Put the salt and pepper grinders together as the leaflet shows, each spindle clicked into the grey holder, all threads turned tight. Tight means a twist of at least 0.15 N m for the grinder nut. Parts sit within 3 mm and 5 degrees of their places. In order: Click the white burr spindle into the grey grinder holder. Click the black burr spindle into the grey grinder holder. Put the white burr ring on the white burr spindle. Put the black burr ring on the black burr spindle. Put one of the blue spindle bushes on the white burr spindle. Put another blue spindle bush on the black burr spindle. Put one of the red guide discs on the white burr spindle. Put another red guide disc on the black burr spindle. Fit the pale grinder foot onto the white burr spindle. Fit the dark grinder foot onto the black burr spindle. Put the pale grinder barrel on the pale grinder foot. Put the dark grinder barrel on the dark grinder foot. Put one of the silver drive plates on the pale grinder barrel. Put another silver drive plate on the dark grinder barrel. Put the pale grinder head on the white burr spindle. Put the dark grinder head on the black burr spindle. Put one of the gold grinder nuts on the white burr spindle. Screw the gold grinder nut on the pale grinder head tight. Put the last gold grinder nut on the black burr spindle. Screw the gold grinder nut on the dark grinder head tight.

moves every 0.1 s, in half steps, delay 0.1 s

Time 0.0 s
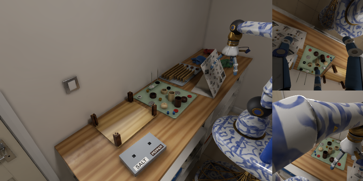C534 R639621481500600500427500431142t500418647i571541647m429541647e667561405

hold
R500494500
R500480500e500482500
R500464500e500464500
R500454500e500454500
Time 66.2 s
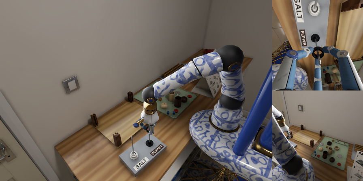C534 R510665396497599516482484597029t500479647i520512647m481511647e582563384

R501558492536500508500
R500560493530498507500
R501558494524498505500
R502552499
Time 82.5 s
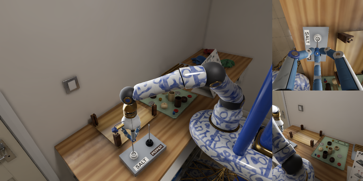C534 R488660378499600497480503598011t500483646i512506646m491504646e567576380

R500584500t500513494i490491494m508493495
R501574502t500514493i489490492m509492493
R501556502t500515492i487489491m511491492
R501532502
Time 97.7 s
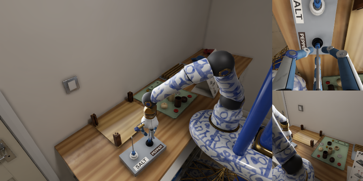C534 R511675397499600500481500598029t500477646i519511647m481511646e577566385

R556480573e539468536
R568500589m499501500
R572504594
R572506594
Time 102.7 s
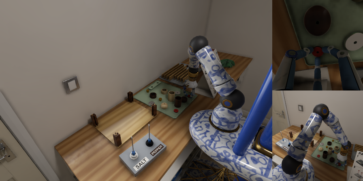C534 R600698514500600500481500598029t500479647i519511647m480511647e583575463

Rt500505497i493496496m507496496
Rt500505497
Rt500507498i492495497m508495497
Ri494497498
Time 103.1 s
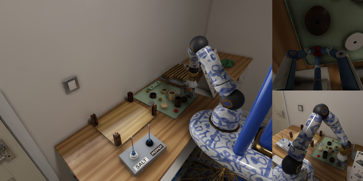C534 R600698515500600500481500598021t500482645i516509645m484509645e583575463

Rt500504499i493496498m507496498
Rt500505498i492495496m508495496
R500498500i491495496m509495496
R499474498t500507497i490494495m510494495
R492444493
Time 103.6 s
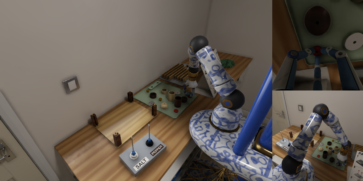C534 R600696515500600500481500598020t500483645i516509646m484509646e583574462

R467430475t500508496i488493494m512493494
R441434457t500509496i487493493m513493493
R423442443t500510495i486492492m514492492
R417450439t500511495i485491492m515492492e488468417
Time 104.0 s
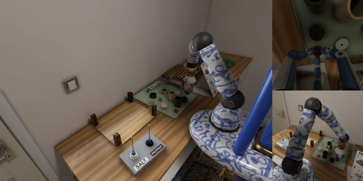C534 R589682506500600501481499598020t500483645i515509646m484509646e582565447

R416454438t500512494i484491491m516491491e490472420
R415454436t500513494i483490490m518491490
R415454436
R415454436t500514493i481489489m520490489
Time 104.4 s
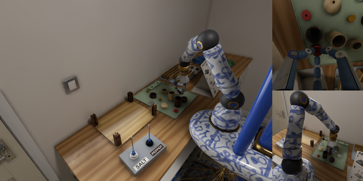C534 R572672493500600500481500598020t500483646i515509646m484508646e582559431

R415456433t500515492i480488488m521489488
R417456432t500516492i480488487m522489487
R420458430t500517491i479487486m523488486
R422460426i478487485m524488485
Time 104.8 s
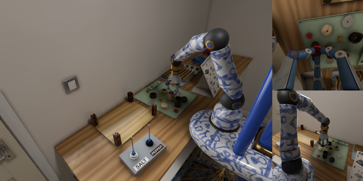C534 R557664480501600500481500598020t500483646i515509646m484508646e585556422

R424464422500500503500t500518490i477486484m524487484
R426466418t500519489i476486483m525487483
R430468412t500520489i475485482m526486482e512496466
R433470410t500521488i474485481m527486481
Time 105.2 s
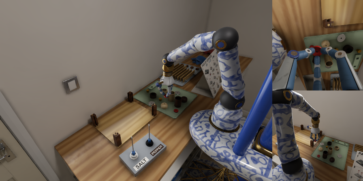C534 R540656461500600501481499598020t500483645i515509646m483508646e591554412

R438474407i474484480m528485480
R441476404t500522487i473483479m529485479
R444480402
R448482399
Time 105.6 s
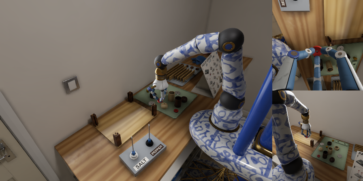C534 R527651441500600501481499598020t500483645i515509646m483508646e592554406

R449484398
R448486397497498502500
R445490399e479516458
R443492400
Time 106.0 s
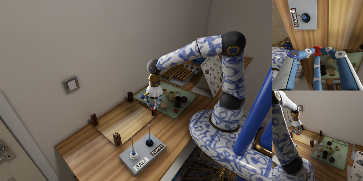C534 R518648422499600500481500598020t500483645i515509646m483508646e590555401

R442494401
R440496403
R438498404
R437500405
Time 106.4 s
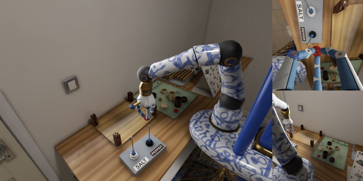C534 R506647402500600500481500598020t500483645i515509646m483508646e583560392

R435504409
R434506412e449552458
R442506426e454550465
R453506443
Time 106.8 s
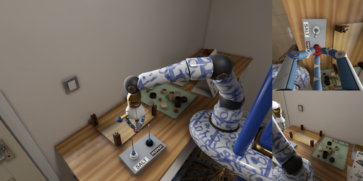C534 R491647381500600500481500598020t500483645i515509646m483508646e571572381

R473504470
hold
R500498500
R501498502498500501500
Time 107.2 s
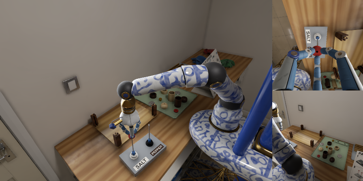C534 R488648377499600500481500598020t500483645i515509646m483508646e568575379

hold
hold
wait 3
R500502503
R501506504
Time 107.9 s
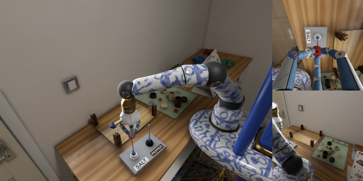C534 R488648377499600499481501598020t500483645i515509646m483508646e568575380

R501510504
R501510502
R500510500
R500510500
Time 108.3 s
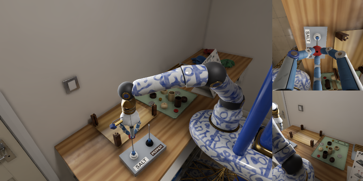C534 R488650377499600499481501598020t500483645i515509646m483508646e568575380

R500500500
hold
hold
hold
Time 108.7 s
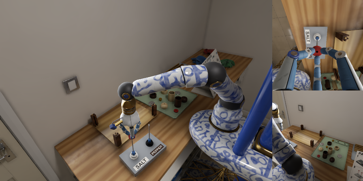C534 R488650377499600499481501598020t500483645i515509646m483508646e568575380

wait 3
R499500498502500499500
hold
R500500500502500499500
R502500503
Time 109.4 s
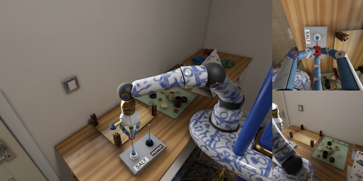C534 R488650377500600500481500598020t500483645i515509646m483508646e568576379

R501502502
R500504500
R500508500
R500510500
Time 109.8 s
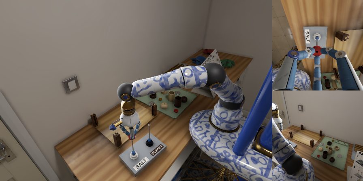C534 R488651377500600500481500598020t500483645i515509646m483508646e567576379

R500510500
R500510500
R500508500
R500508500
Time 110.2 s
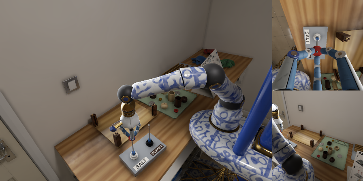C534 R488653377500600500481500598020t500483645i515509646m483508646e567576379

R500500500
hold
hold
hold
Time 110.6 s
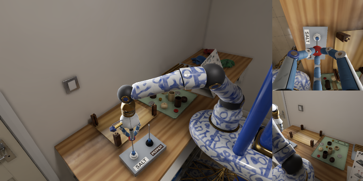C534 R487653377500600500481500598020t500483645i515509646m483508646e567576379

hold
hold
R501498502
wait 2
R502500499
hold
R501502502
R501504502
R501506502
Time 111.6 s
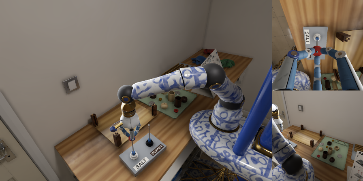C534 R488653377500600500481500598020t500483645i515509646m483508646e567576379

R501506502
hold
hold
hold
R501528502
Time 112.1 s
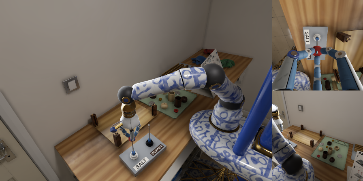C534 R488654377500600500481500598020t500483645i515509646m483508646e567577379

R501560502
R501582502
R501586502
R501576502
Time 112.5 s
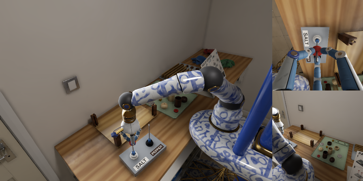C534 R487666377500600500481500598020t500483645i515509646m484508646e564581377

R501560502
R501534502
hold
hold
